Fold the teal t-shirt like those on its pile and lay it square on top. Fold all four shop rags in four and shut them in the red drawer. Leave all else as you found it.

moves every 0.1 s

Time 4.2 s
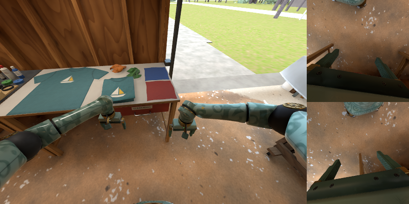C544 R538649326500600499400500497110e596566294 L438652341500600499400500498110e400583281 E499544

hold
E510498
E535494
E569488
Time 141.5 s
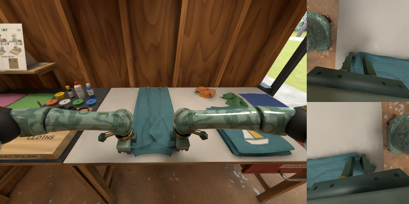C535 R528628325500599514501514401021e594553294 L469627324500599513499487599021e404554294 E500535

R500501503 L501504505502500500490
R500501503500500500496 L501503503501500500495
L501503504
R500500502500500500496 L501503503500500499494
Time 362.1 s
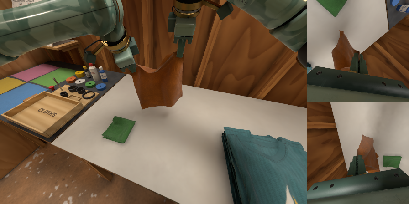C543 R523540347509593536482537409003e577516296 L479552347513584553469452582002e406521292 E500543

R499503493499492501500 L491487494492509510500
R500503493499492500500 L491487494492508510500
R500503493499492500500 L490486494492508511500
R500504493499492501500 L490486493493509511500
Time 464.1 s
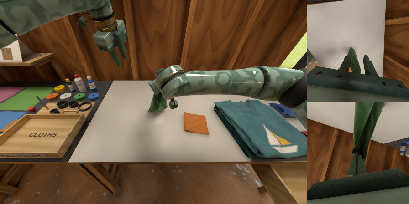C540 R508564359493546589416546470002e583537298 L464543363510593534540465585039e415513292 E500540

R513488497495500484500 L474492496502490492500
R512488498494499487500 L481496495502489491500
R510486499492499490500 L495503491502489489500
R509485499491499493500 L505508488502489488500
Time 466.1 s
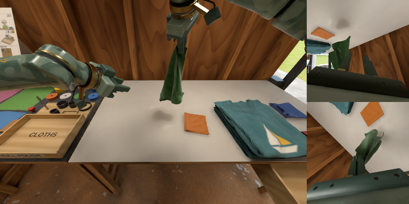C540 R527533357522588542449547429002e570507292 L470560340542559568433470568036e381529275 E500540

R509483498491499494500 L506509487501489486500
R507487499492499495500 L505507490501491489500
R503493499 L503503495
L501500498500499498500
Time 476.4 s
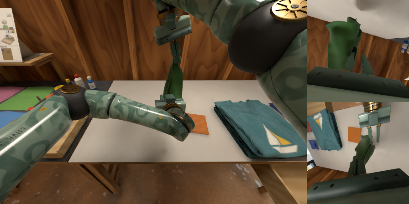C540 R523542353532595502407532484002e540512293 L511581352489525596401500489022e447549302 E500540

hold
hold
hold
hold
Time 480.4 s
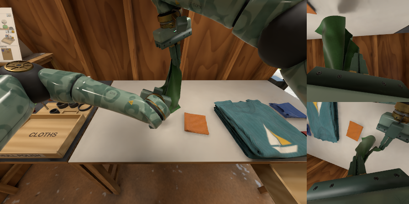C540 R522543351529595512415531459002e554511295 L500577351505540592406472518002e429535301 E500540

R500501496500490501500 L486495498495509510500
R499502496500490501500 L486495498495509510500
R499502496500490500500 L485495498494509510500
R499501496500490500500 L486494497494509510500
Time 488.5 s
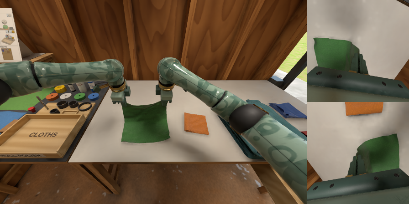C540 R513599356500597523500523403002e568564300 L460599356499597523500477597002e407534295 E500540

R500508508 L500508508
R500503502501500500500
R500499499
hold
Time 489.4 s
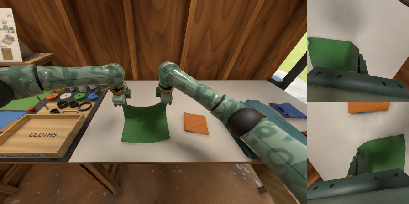C540 R513603357499596527503527404002e568568299 L460602356498596528498472596002e407535295 E500540

R501514499506496500500 L499509491506496500500
R501509494506497501500 L500506487505497499500
R501504489505499501500 L500502484505499500500
R501502486505500500500 L501501482505500500500
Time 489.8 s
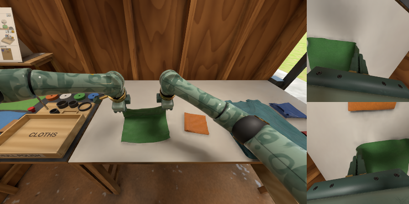C540 R513607355497594535506535407002e572573296 L460605351497594535493465593002e403535293 E500540

R501502486505500500500 L501501482505500500500
R501502486504500500500 L501501482504500500500
R501502485504500500500 L501501482504500501500
R502504484505500500500 L501504481505500500500
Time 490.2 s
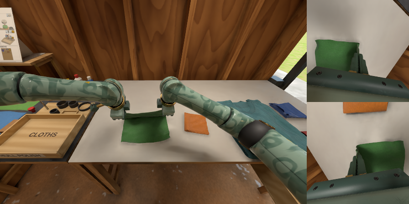C540 R514608349497591541506541409002e577576294 L460605344497591541494459591002e400534291 E500540

R502507482505500501500 L502507480506500500500
R501508482506500501500 L502509479506500500500
R501508482506500500500 L501509480505500501500
R501508482505500500500 L501509480505500500500
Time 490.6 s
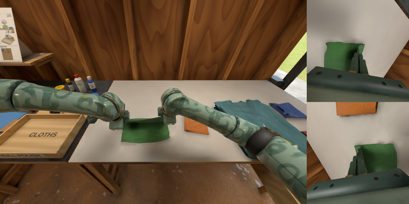C540 R514611342496587549506549413002e582580290 L461609336496587549494451587002e398536290 E500540

R501509482505500500500 L501509480505500500500
R502510484505500500500 L501512481505500500500
R502512486505500500500 L502514483505500501500e503509503
R501513487505500500500 L502515484505500501500e505509504
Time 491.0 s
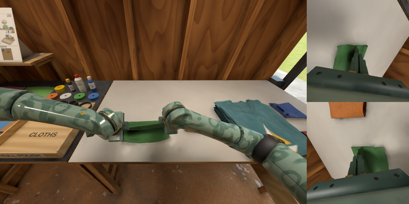C540 R515614336496584554506554416002e585585287 L461613329496584554494446584002e398539291 E500540

R501512487505500500500 L502515485505500500500
R501512486505500500500 L501515485505500500500
R501511488505500500500 L501514485504500500500
R501508492 L501509490503500500500
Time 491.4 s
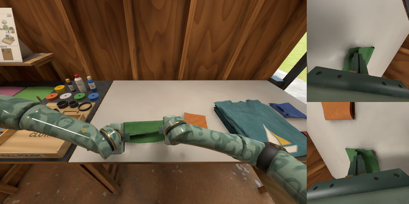C540 R515621330496579561506561421002e587589282 L462620322496579561494439579002e400545292 E500540

hold
hold
hold
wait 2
L499500500
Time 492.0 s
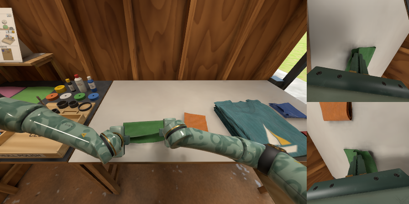C540 R515621329496579561506561421002e587590282 L462621322496579562494438579002e400546292 E500540

hold
L499500500
hold
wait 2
R500501498501500501500 L500501497
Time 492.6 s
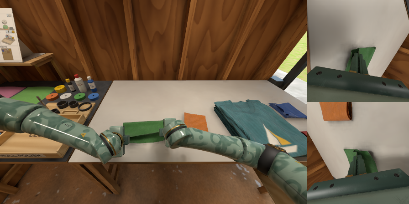C540 R515621330496579561506561421002e587590282 L462621322496579562494438578002e400546292 E500540

R500502496502500501500 L500503495501500500500
R501503495503500500500 L499504494
R500503496503500500500 L499503495501500501500
R500502497 L499502496
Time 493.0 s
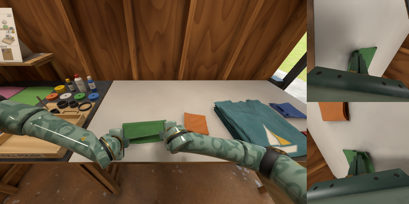C540 R515623328495577564505564423002e588591280 L462623320495578562495437578002e400548292 E500540

hold
hold
hold
R500498498497500499512 L500498498498500500512
R500497495494500499525 L500497496495500499526
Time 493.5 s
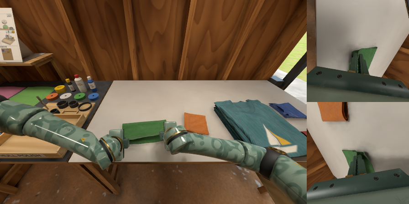C540 R515623327495578563505563423010e588591280 L461623319495579562495438578014e400548292 E500540

R500496493493500500500 L500496494493500499500
R500496492493500500500 L500498493492500500500
R500497490492500499500 L500498492493500500500
R501498486492500499500 L500498490493500500500
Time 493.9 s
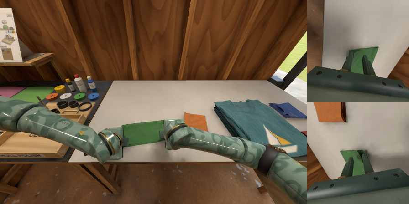C540 R515621324496584554506554416027e587590282 L461622317496584553494447584028e399545291 E500540

R501498484492500499500 L500498489493500499500
R501498484492500499500e498501501 L501498489493500499500
R500498484492500500500 L500498488493500500500
R500498485492500499504 L500497489492500500503
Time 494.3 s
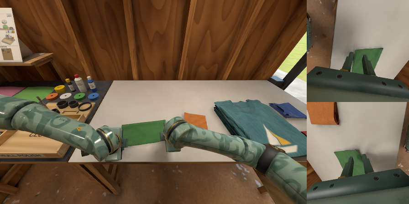C540 R516621318497590544506544411027e586590282 L462621312497589544494455589028e398543291 E500540

R501492491491497498500 L497492494491502500500
R502487498489495497504 L493486500490504500504
R503483502489494497500 L491483503489505501500
R502483502489493497503 L492483504489505501504
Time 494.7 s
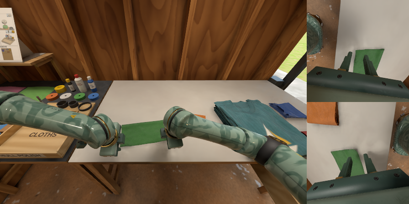C540 R517616316498595531513531406035e586584287 L459616311498595531498469595035e394537288 E500540

R503483502489493497500 L493482504489504500500
R503483503489492497500 L491482504489504500500
R502487505492488497500 L487481507492506501500
R502491506496484497500 L483481510495507501500
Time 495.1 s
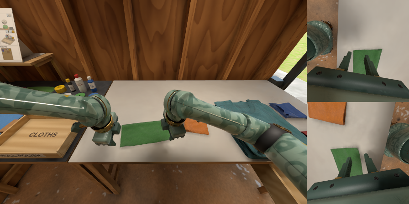C540 R518610317499598518524517404038e585576291 L456610312500598518504482598039e390532284 E500540

R502494507498482498500e497503500 L480481511497507501500
R502494507498481498503e496505499 L479482512498507501503
R502495507498480498500 L480482512498508501500
R502494508498481498500 L480482512498508501500
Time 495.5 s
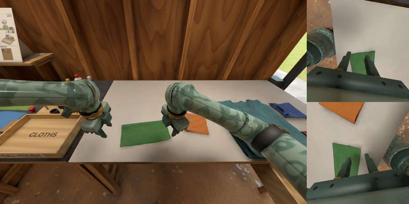C540 R519608321498599513552512415041e584576291 L447601318501599513516487598042e384530279 E500540

R502495507498481499500 L480481512498507501500
R502494508498481499500 L480481512498507501503
R502495507498481498500 L480481511497507501500
R502494508498481498503e498492505 L480481512497507501500
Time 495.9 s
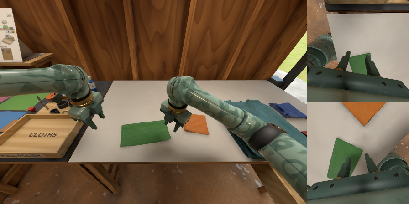C540 R519606324497600509571509430041e582576292 L440595322502600510525490596045e381529275 E500540

R502494508498481498500e500489505 L480481512498507501500
R502494508498481498500e501487505 L480481512498507502500
R502493507498481499500e499490504 L480481512498507502500
R502494507498481499500e497494503 L480482512497508501503
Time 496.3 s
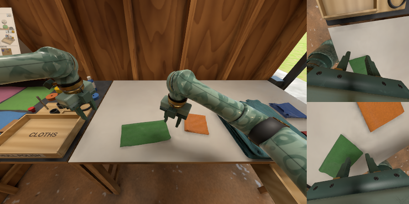C540 R520603327498600504589504455044e582571294 L431586328501600505537495593045e380527273 E500540

R502494508498481498500e497491504 L480481512497508501500
R502494507498481498503e497490504 L480481512498507501500
R503494507498481498500e497491504 L480481511498507501500
R503495507499482499500e498490504 L481483510498507501500
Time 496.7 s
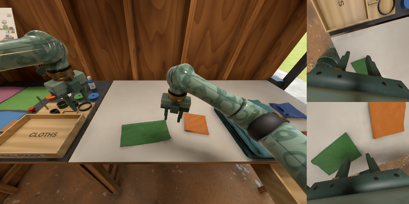C540 R521601331500600501598500481047e581568296 L422578333501600502547498588048e380525273 E500540

R501497505499489499500e500491503 L488489507
R501498501
hold
R500499499
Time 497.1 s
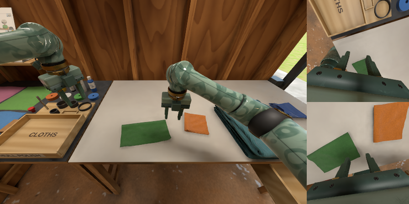C540 R521600332501600500600499491047e581565297 L419575335500600501550499587048e381524273 E500540

hold
hold
R496513502500496502500
R492527504500491504500
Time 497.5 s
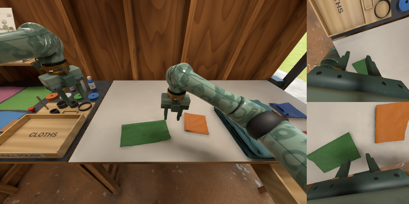C540 R520604333499600499600501495047e580567297 L419575335500600501550499587048e381524273 E500540

R491535505500489505500
R491534505501490505500
R490534504501490505500 L500499499
R490532504501490505500e484531486
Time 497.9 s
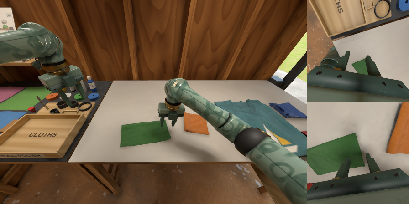C540 R517616334492600499599508508047e575581292 L419575335500600501550499587048e381524273 E500540

R494524503500494503500e488522489
R498515501
R500510500
R500509500501500500500
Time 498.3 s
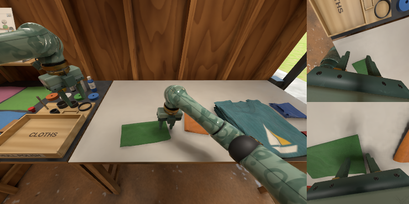C540 R515625335490599498599510514047e571588289 L419575335500600501550499587048e381524273 E500540

R500509499
R500509499500500500495
hold
R497505499500500501496
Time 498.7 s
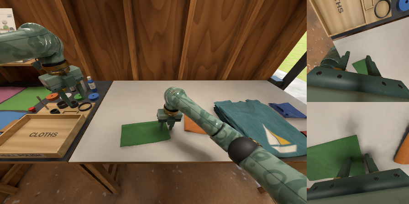C540 R516626336491600499599509514040e571589288 L419575335500600501550499587048e381524274 E500540

R496505499 L500500501499500500500
R494505499500500501495
hold
R492504498499499503494
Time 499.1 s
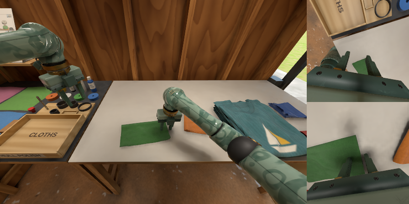C540 R515627336493600499599507513034e570589289 L419575335500600500550500587048e381524274 E500540

R491504498
R492504498500500503494
R492504498
R492503498500499503493
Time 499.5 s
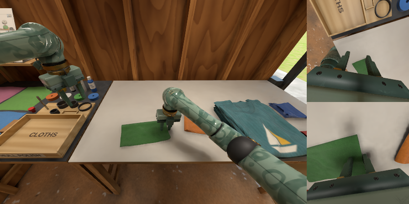C540 R514627335492600499599508513025e570589289 L419575335500600500550500587048e381524274 E500540

R491503498
R493503499500500502496
R493503499
R494503499500500502494
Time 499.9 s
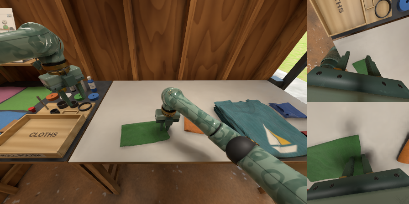C540 R513627335492600499599508514019e569589289 L419575335500600500550500587048e381524274 E500540

R494503499
R495502499500500502495
R494502499
R496502500500500501492
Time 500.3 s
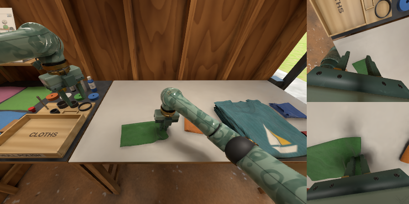C540 R512626335491600499599510513007e569589289 L419575335500600500550500587048e381524274 E500540

R496502500
hold
R498502499500500501495
hold
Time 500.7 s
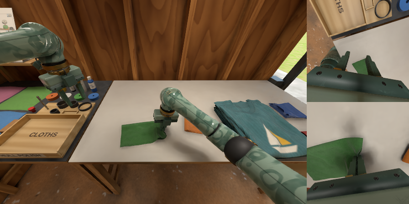C540 R511626335490599499599510514002e568589289 L419575335500600500550500587048e381524274 E500540

hold
hold
R497496498500500498500
R495489498500500496500
R493483498501499495500
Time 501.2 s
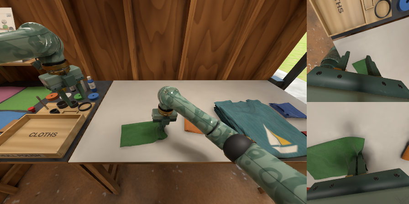C540 R510625334492600499599508514002e567587289 L419575335500600500550500587048e381524273 E500540

R494481499501500495500
R494482498500500495500
R495484498500500495500
R496490499
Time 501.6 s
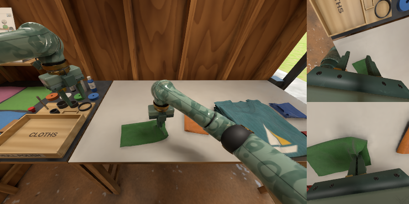C540 R507617334500600500599500514002e565580294 L419575335500600500550500587048e381524273 E500540

hold
hold
R501499500
hold
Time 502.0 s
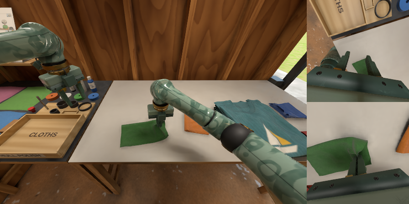C540 R507617334500600500599500514002e564580294 L419575335500600500550500587048e381524273 E500540

R503502499500500501500
R507507499500500503500
R511512498500500504500
R512513498499500504500e511518489
